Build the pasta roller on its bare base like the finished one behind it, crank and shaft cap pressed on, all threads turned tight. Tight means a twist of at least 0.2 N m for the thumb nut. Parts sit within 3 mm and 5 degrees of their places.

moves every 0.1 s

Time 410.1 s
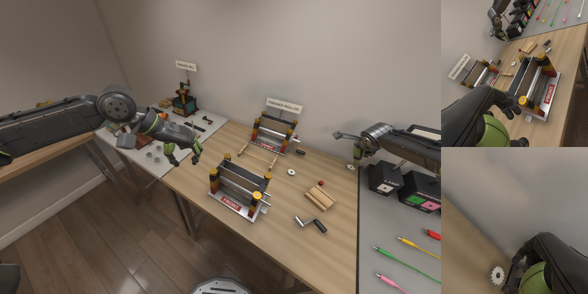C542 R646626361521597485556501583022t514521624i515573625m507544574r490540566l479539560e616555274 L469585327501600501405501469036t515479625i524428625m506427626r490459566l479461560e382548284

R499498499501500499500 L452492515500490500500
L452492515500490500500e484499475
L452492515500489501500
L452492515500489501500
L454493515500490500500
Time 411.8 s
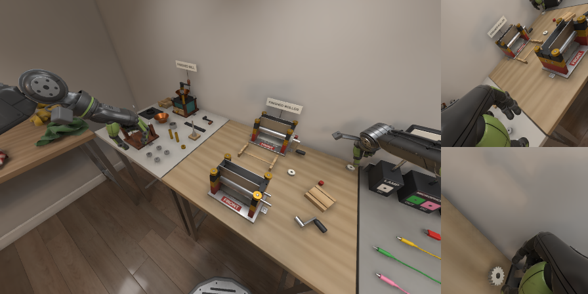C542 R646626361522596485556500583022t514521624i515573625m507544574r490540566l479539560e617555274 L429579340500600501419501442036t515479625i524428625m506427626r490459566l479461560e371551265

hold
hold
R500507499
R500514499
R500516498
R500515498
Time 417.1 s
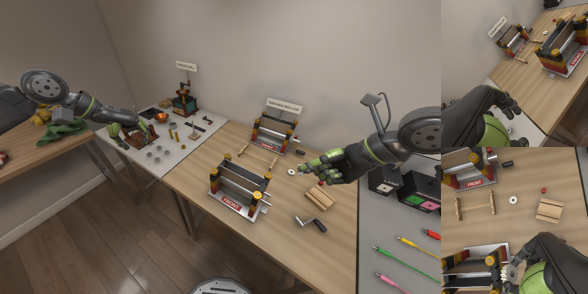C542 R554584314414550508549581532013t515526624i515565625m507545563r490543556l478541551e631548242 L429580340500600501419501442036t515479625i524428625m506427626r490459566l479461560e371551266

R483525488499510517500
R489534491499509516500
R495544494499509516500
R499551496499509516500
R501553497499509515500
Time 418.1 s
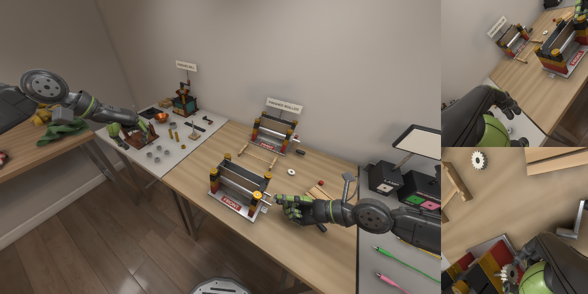C542 R546619312406508534515597521014t515527624i515565625m507545563r490543556l478541551e632559239 L429579340500600501419501442036t515479625i524428625m506427626r490459566l479461560e371550266

Rt501505499i501496499m500500501r500500501l501500501
Rm499499503r500499502
Rt501505499l501499502
Rm500499502r500499502
R501499500
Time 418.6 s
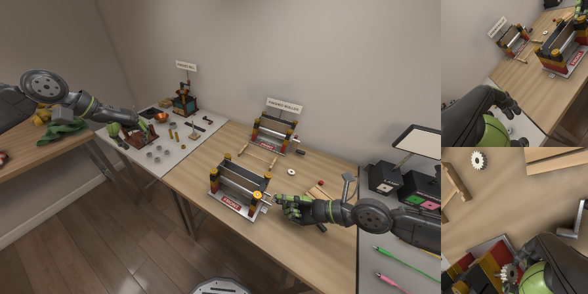C542 R546619312406508534515597520014t515526624i515566625m506544565r490542558l479541553e632559239 L429579340500600501419501442036t515479625i524428625m506427626r490459566l479461560e371550266

hold
R501499499
hold
hold
hold
R499500500
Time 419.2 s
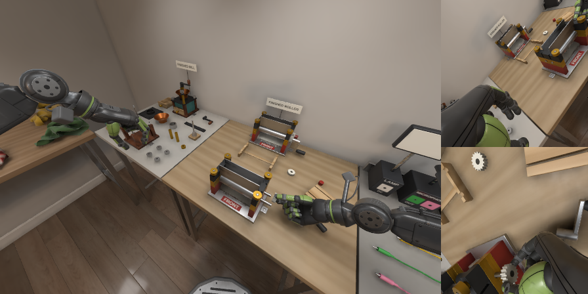C542 R546619312406508534515597520014t515526624i515566625m507544566r490541559l479540553e632559239 L429579340500600501419501442036t515479625i524428625m506427626r490459566l479461560e371551266

R498500500501502501500
R497500500501503501500
R496500501
R495499502
R495499502
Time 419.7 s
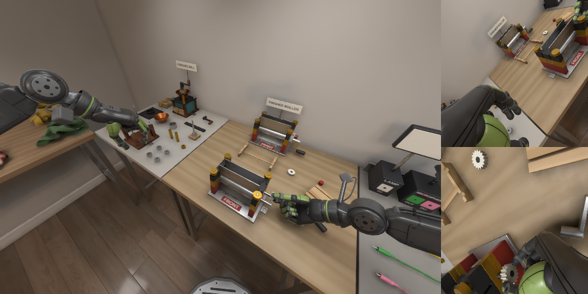C542 R544620314407507536515597521014t515526624i515566625m507544566r490541559l479540553e631559241 L429579340500600501419501442036t515479625i524428625m506427626r490459566l479461560e371551266

R496499502
R496499502
R496499502
R496499502
R496499502
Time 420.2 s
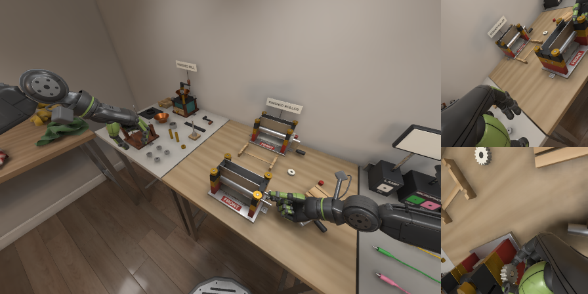C542 R542620315407507536515597521014t515526624i515566625m507544566r490541559l479540553e631559244 L429579340500600501419501442036t515479625i524428625m506427626r490459566l479461560e371551266

R495499502
R495499502
R496499502
R497499501
R499499500
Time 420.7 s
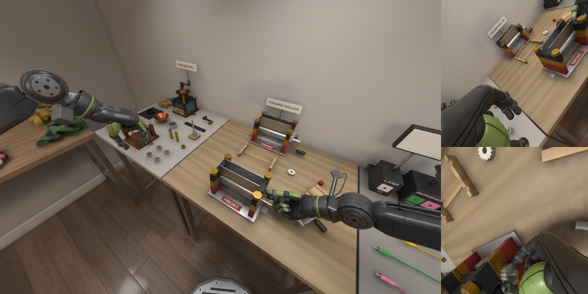C542 R539620317407507536515597521014t515526624i515566625m507544566r490541559l479540553e630559247 L429579340500600501419501442036t515479625i524428625m506427626r490459566l479461560e371550266

hold
hold
Rt500502500i500497500
Rt500500499i500499500
Rt500498500i500502500
Rt500496500i500504500
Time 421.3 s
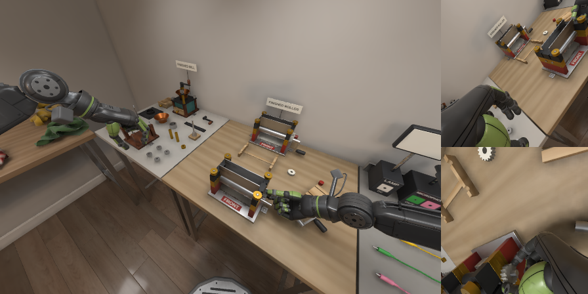C542 R539620317407507536515597521015t515525624i515567626m507544566r490541559l479540553e630559247 L429579340500600501419501442036t515479625i524428625m506427626r490459566l479461560e371551266

Rt500495501i500505500
Rt500497500i500504500
Rt500498500i500503500m500500504r500499503l500499502
Rm500500506r500499505l500499504
Rm500500506
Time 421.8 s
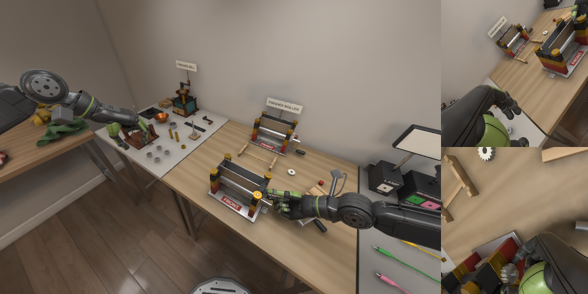C542 R539620317407507536515597521022t515521624i515573626m507543569r490540562l478539555e630559247 L429579340500600501419501442036t515479625i524428625m506427626r490459566l479461560e371551266

Rm499500504r500500504l500500504
Rm499500503l500500502
hold
Rm500500501l501500501
hold
R505499496
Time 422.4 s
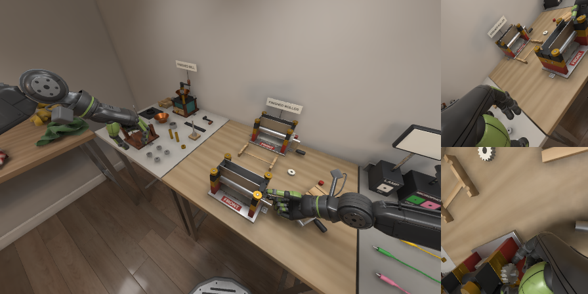C542 R540620316407507536515597521023t515521624i515574626m506543574r490540566l479539559e630559247 L429579340500600501419501442036t515479625i524428625m506427626r490459566l479461560e371550266

R515499490
R525499485500500498500t500498500i500501499
R531498484499500496500
R527498493497499492500i500501500
R518499507495499487500
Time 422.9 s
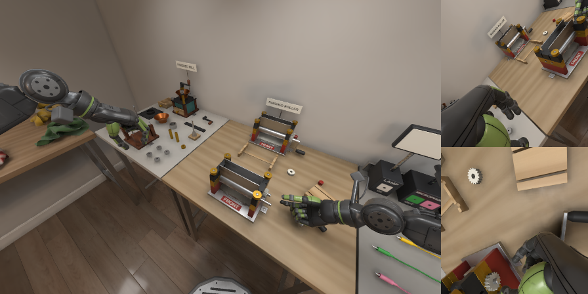C542 R552620311408514536521596518025t515519624i515575625m506543574r490540566l479539560e632558234 L429579340500600501419501442036t515479625i524428625m506427626r490459566l479461560e371551266

R512500517494499484500
R510500521494500482500i500499500
R510499520494500482500e495489530 Le500501500
R510498519494500483500
R510499519494500483500
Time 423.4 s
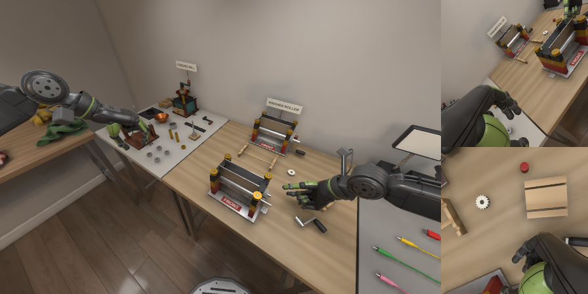C542 R559622322419549530554584507025t515519624i515574625m506543574r490540566l479539560e630554247 L429580340500600501419501442036t515479625i524428625m506427626r490459566l479461560e371551266

R510500519494500482500
R509499519494500482500
R509499519494500483500
R509500519494500483500e481486535
R508500519494499483500
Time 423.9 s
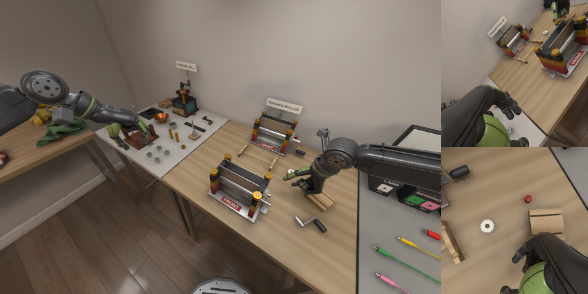C542 R565623333440577522578562499025t515519624i515574625m506543574r490540566l479539560e622548265 L429580340500600501419501442036t515479625i524428625m506427626r490459566l479461560e371551266

R508500519494499482500
R509500518494500482500
R509501519494500483500
R509501519494500483500
R509502519493500482500
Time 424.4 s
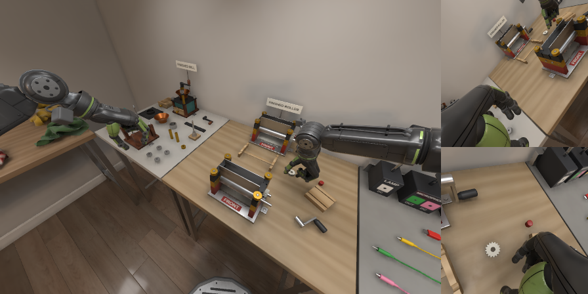C542 R571624344468594511594533494025t515519624i515574625m506543574r490540566l479539560e609543282 L429580340500600501419501442036t515479625i524428625m506427626r490459566l479461560e371551265

R509501519494500482500e466497529
R508501518494499483500e465497526
R508502518495499484500e466503523 Le499496500
R507502515496500486500
R506501510497500490500
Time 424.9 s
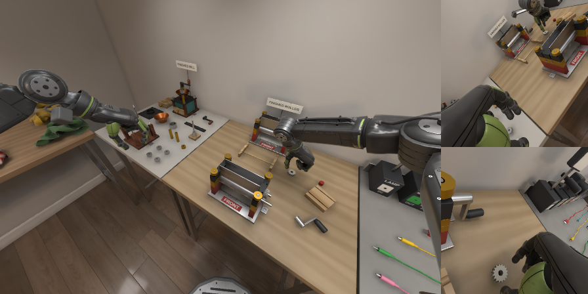C542 R577626353497600500600503493025t515519624i515574625m506543574r490540566l479539560e591543295 L429579340500600501419501442036t515479625i524428625m506427626r490459566l479461560e371550265

R504500505498500494500
hold
R501499499
hold
hold
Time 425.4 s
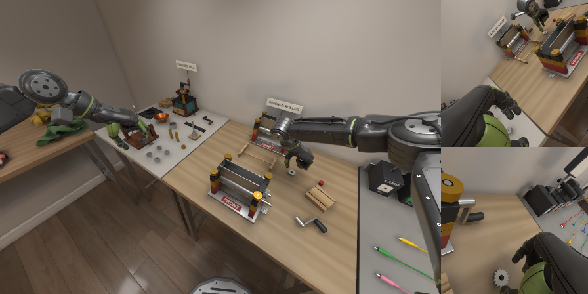C542 R577626354501600499600499493025t515519624i515574625m506543574r490540566l479539560e588544297 L429579339500600501419501442036t515479625i524428625m506427626r490459566l479461560e371550265

R501507499
R500515499
R500516498e501519502
R501514498e502518501
R502513498e499510501
